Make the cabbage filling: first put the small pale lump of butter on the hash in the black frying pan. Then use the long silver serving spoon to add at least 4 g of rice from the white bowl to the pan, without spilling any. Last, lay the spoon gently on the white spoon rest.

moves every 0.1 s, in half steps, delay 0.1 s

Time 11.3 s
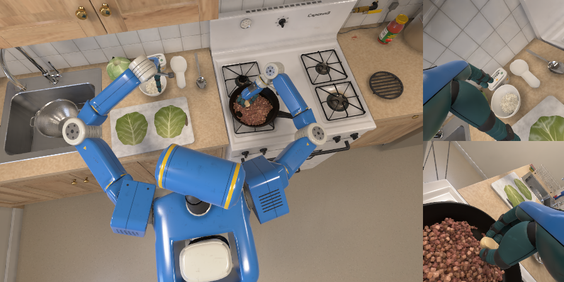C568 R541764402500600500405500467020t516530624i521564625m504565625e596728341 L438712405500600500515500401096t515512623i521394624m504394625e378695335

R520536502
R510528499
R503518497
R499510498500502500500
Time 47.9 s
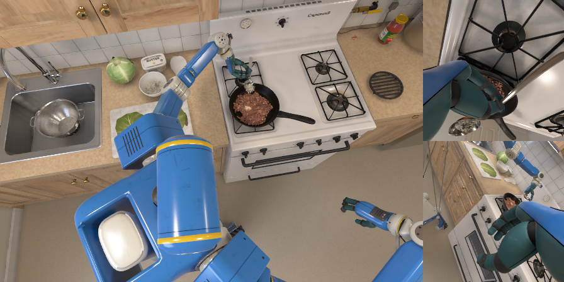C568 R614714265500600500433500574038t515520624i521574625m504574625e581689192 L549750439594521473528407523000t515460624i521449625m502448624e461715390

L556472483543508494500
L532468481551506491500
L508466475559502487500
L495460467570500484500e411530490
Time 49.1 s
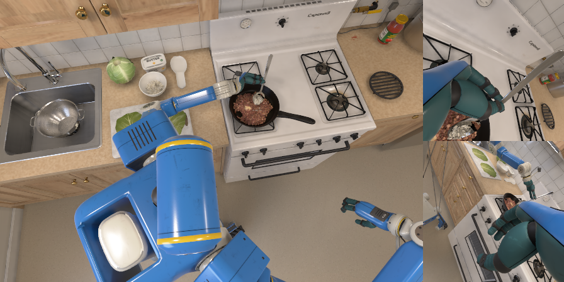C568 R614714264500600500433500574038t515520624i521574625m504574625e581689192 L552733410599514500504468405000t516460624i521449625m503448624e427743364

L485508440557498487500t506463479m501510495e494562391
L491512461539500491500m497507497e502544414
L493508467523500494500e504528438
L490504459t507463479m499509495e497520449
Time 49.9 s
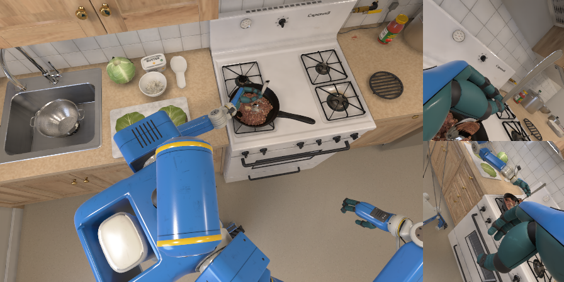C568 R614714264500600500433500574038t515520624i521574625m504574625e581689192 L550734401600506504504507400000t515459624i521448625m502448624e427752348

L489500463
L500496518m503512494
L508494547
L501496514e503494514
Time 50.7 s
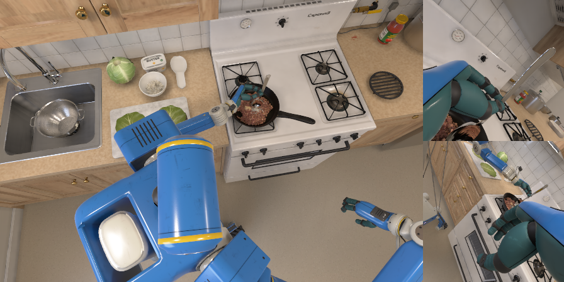C568 R614714265500600500433500574038t515520624i521574625m504574625e581689192 L549734399600506504504506400000t516459624i521448625m502450624e427753346

Lt505463478i498522488m503511493
hold
Lm501508495
L498498502t504463479m497503499
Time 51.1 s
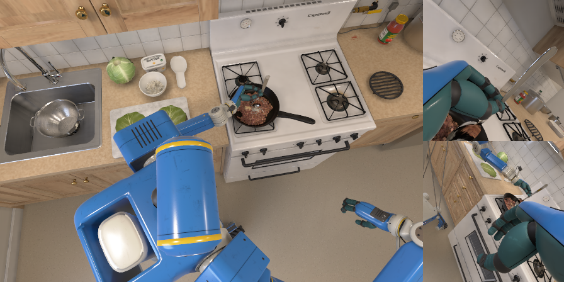C568 R614714264500600500433500574038t515520624i521574625m504574625e581689192 L549734399600506504504506400000t517460624i521448625m508449624e427753346

L496498502
Lm500508496
Lm500511493
hold
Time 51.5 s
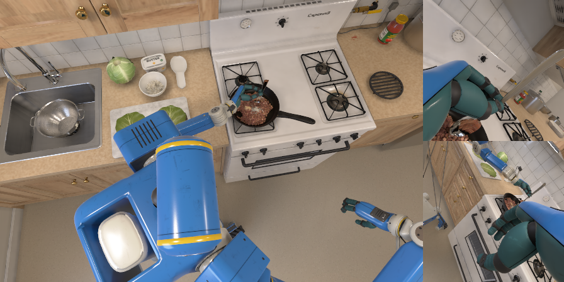C568 R614714264500600500433500574038t515520624i521574625m504574625e581689192 L549734399600506504504506400000t515458624i521448625m505447625e427753346

hold
hold
Lm502512494
hold
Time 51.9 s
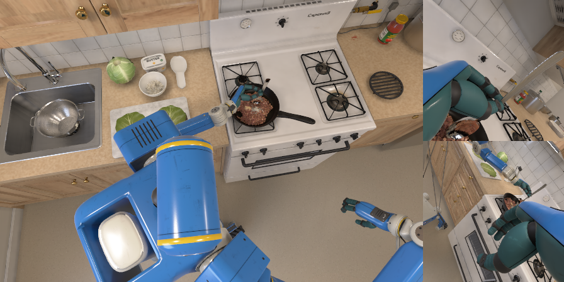C568 R614714264500600500433500574038t515520624i521574625m504574625e581689192 L549734399600506504504506400000t515459624i521448625m503447624e427753346

Lm500511495
Lt506464479m498508496
Lm499509495
Lm501512494
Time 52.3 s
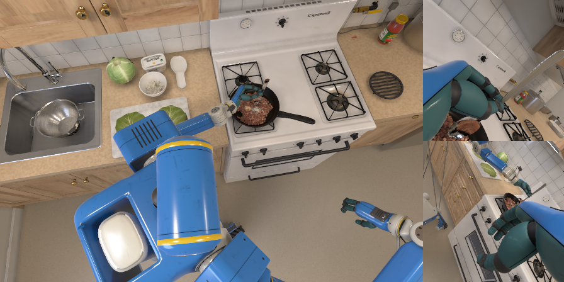C568 R614714264500600500433500574038t515520624i521574625m504574625e581689192 L549734399600506504504506400000t515459624i521448625m504447625e427753346

hold
Lm500511495
hold
hold
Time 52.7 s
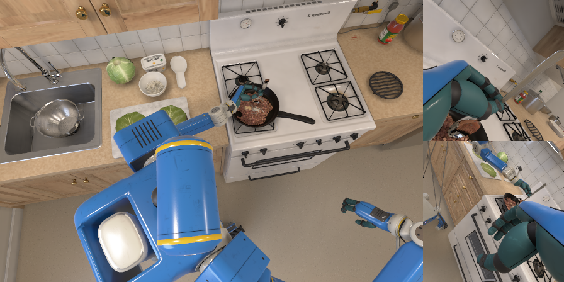C568 R614714264500600500433500574038t515520624i521574625m504574625e581689192 L549734399600506504504506400000t515459624i521448625m506447625e427753346

hold
hold
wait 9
Lt507464479
hold
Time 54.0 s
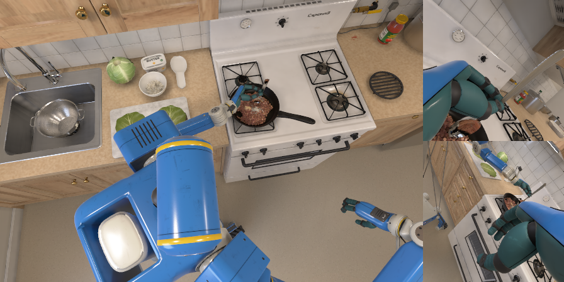C568 R614714264500600500433500574038t515520624i521574625m504574625e581689192 L549734399600506504504506400000t516459624i521448625m506447625e427753346

hold
hold
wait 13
Lt508464479i498522489m499511494
hold
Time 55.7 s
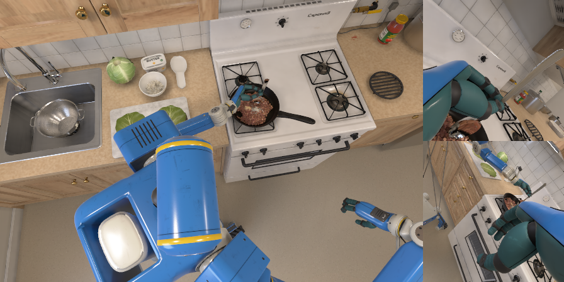C568 R614714264500600500433500574038t515520624i521574625m504574625e581689192 L549734399600506504504506400000t516459624i521448625m506447625e427753346

hold
hold
hold
hold
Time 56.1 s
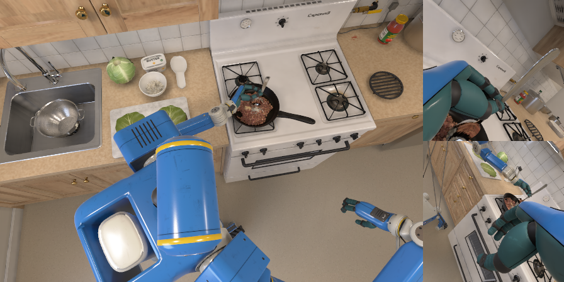C568 R614714264500600500433500574038t515520624i521574625m504574625e581689192 L549734399600506504504506400000t516459624i521447625m504448625e427753346

hold
hold
hold
hold
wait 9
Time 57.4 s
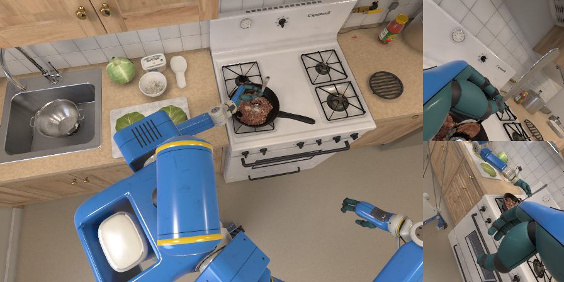C568 R614714264500600500433500574038t515520624i521574625m504574625e581689192 L549734399600506504504506400000t516459624i521447625m504448625e427753346

hold
hold
hold
hold
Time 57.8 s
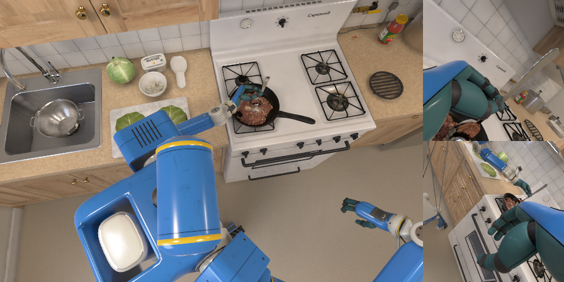C568 R614714264500600500433500574038t515520624i521574625m504574625e581689192 L549734399600506504504506400000t516459624i521447625m504448625e427753346

hold
hold
hold
hold
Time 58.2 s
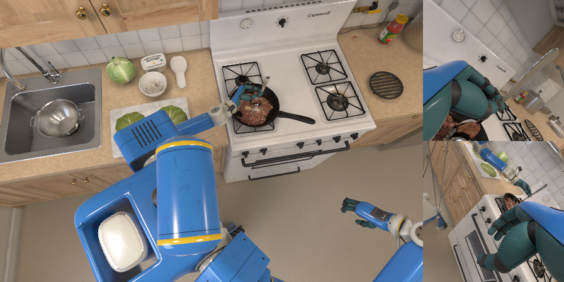C568 R614714264500600500433500574038t515520624i521574625m504574625e581689192 L549734399600506504504506400000t516459624i521447625m504448625e427753346

hold
Lt506465479i499523488
hold
hold
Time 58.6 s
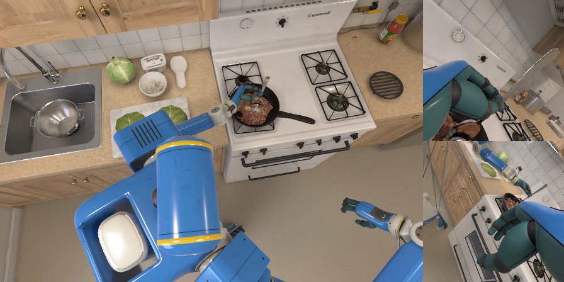C568 R614714264500600500433500574038t515520624i521574625m504574625e581689192 L549734399600506504504506400000t516458624i520447625m504448625e427753346

hold
hold
hold
hold
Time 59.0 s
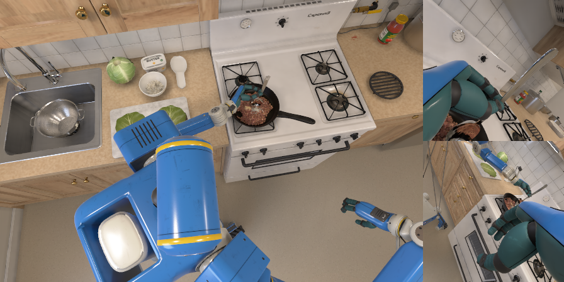C568 R614714264500600500433500574038t515520624i521574625m504574625e581689192 L549734399600506504504506400000t516458624i520447625m504448625e427753346

hold
hold
hold
hold
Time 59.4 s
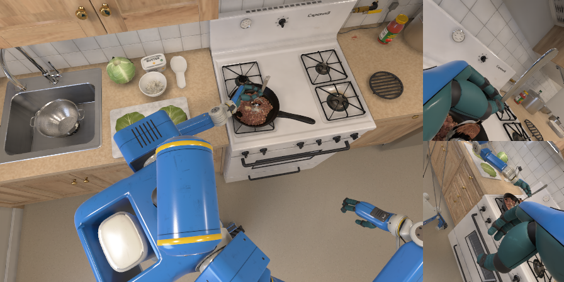C568 R614714264500600500433500574038t515520624i521574625m504574625e581689192 L549734399600506504504506400000t516458624i520447625m504448625e427753346

hold
hold
hold
hold
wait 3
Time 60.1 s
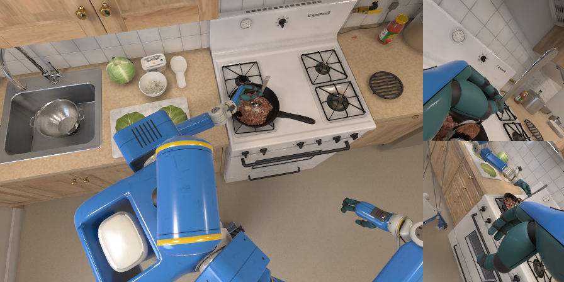C568 R614714264500600500433500574038t515520624i521574625m504574625e581689192 L549734399600506504504506400000t516458624i520447625m504448625e427753346

hold
hold
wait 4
Lt506465480
hold
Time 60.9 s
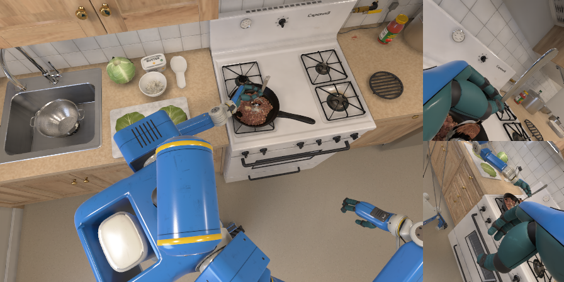C568 R614714264500600500433500574038t515520624i521574625m504574625e581689192 L549734399600506504504506400000t516458624i520447625m504448625e427753346

hold
hold
hold
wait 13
Lt505466481
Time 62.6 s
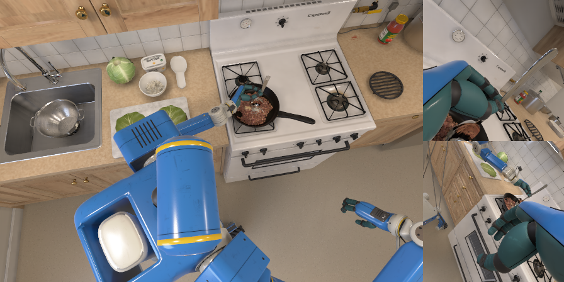C568 R614714264500600500433500574038t515520624i521574625m504574625e581689192 L549734399600506504504506400000t516458624i520447625m504448625e427753346

hold
hold
hold
hold
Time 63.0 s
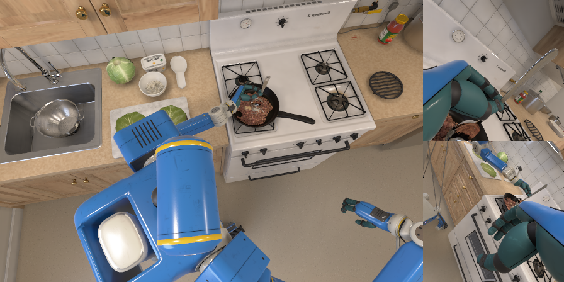C568 R614714264500600500433500574038t515520624i521574625m504574625e581689192 L549734399600506504504506400000t515458624i520447625m504448625e427753346

hold
hold
hold
hold
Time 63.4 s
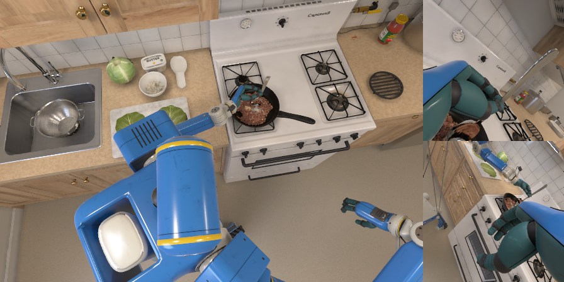C568 R614714264500600500433500574038t515520624i521574625m504574625e581689192 L549734399600506504504506400000t515458624i520447625m504448625e427753346

hold
hold
hold
hold
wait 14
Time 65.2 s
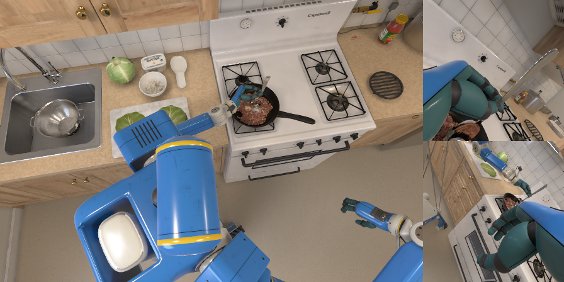C568 R614714264500600500433500574038t515520624i521574625m504574625e581689192 L549734399600506504504506400000t515458624i520447625m504448625e427753346

hold
L503464528
L506440543
L497478494
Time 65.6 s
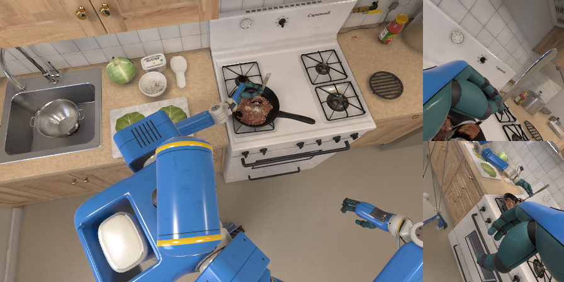C568 R614714264500600500433500574038t515520624i521574625m504574625e581689192 L550728404600506504504506400000t515458624i520447625m504448625e428750353

L484532436e486524436
L492512475e494508481
L506460543
L502482520
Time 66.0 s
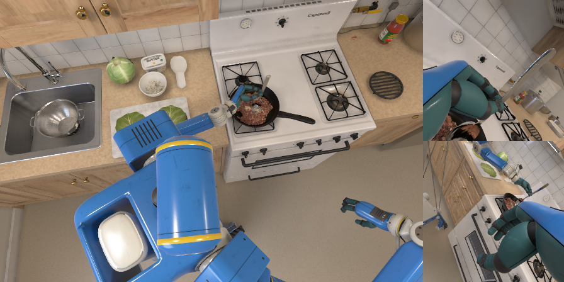C568 R614713264500600500433500574038t515520624i521574625m504574625e581689192 L550728401600505504504506400000t515458624i520447625m504448625e427751352

L486536455
L489530463
L500480520e507490529
L507468539e509480555
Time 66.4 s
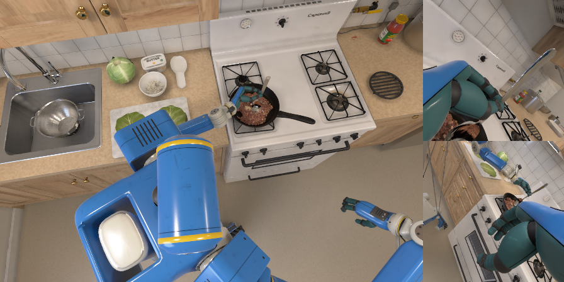C568 R614714264500600500433500574038t515520624i521574625m504574625e581689192 L549731399600506504504506400000t515458624i520447625m504448625e427752348

L502486524
L499498508
hold
hold
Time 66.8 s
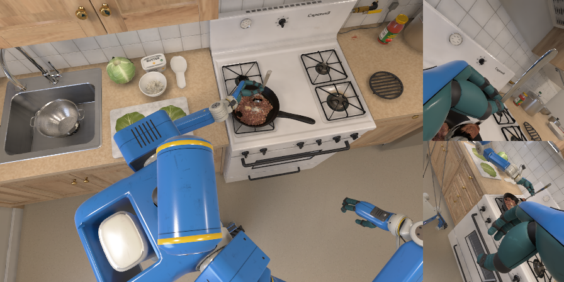C568 R615714265500600500433500574038t515520624i521574625m504574625e581689192 L550730402600506504504506400000t515458624i520447625m504448625e427751352

hold
hold
L496498496
Lt505466481i499524487m500509495
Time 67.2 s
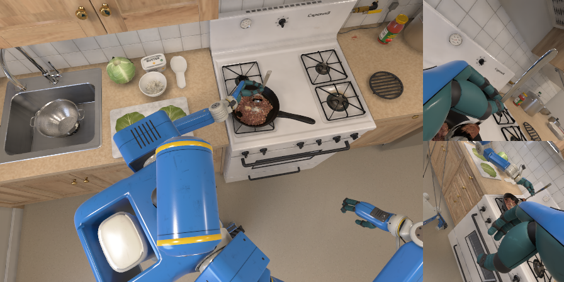C568 R614714264500600500433500574038t515520624i521574625m504574625e581689192 L550729402600506504504506400000t515458624i520447625m504448625e427751351

hold
hold
hold
L498496500
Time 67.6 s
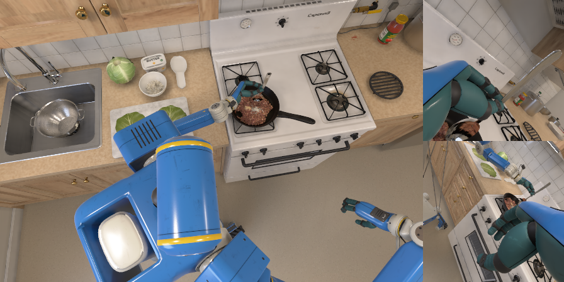C568 R614714264500600500433500574038t515520624i521574625m504574625e581689192 L550729401600506504504506400000t515459624i521448625m503448625e427751351

hold
hold
hold
hold
hold
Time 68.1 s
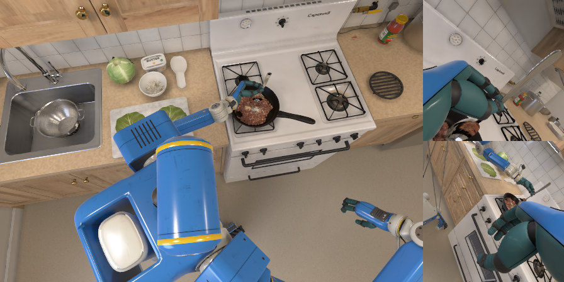C568 R614714264500600500433500574038t515520624i521574625m504574625e581689192 L550729401600506504504506400000t515459624i521448625m503448625e427751351

hold
hold
hold
hold
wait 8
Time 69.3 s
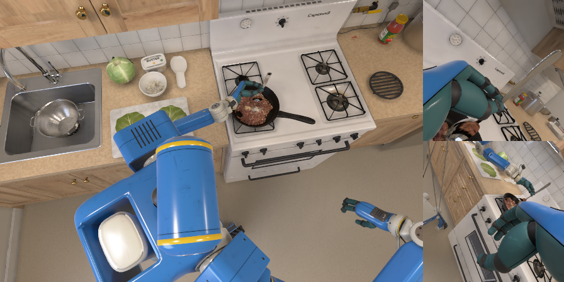C568 R614714264500600500433500574038t515520624i521574625m504574625e581689192 L550729401600506504504506400000t515459624i521448625m503448625e427751351

hold
hold
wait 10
Lt504466481m502510495
hold
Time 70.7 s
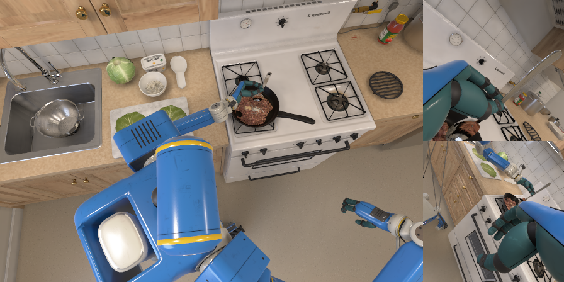C568 R614714264500600500433500574038t515520624i521574625m504574625e581689192 L550729401600506504504506400000t515459624i521448625m503448625e427751351

hold
hold
hold
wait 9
L496496500496502502500
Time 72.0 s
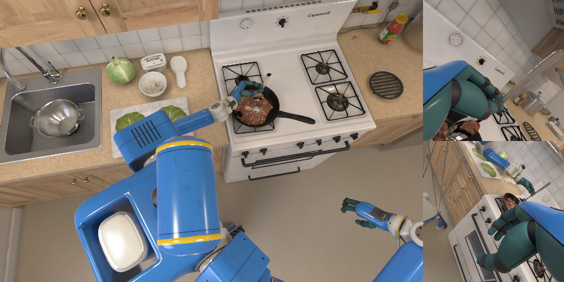C568 R614714264500600500433500574038t515520624i521574625m504574625e581689192 L550729401600506504504506400000t515459624i521448625m504447625e427751351

L496496500492504501500
L496494502484506505500
L496492504477508506500
L493492505471510509500
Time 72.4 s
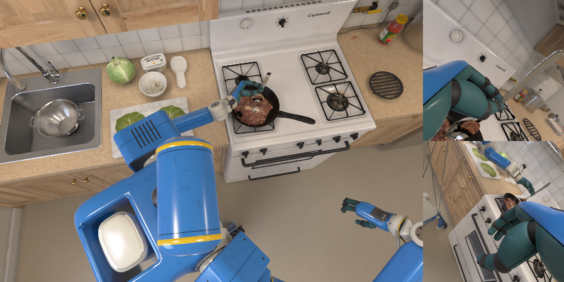C568 R614714264500600500433500574038t515520624i521574625m504574625e581689192 L550729401600508501501498400000t515459624i521448625m504447625e424746358

L493494505465512509500
L494492503463514511500t505466481i498524486m501511494
L493492505465514511500e482428571
L493492505465514513500
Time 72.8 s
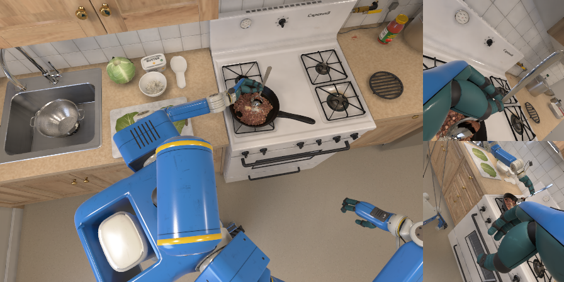C568 R614714264500600500433500574038t515520624i521574625m504574625e581689192 L549728402599513489493474404000t515459624i521448625m504447625e420735371

L493496505465516513500
L491500505469518515500
L487502509472520518500
L487504509476524520500
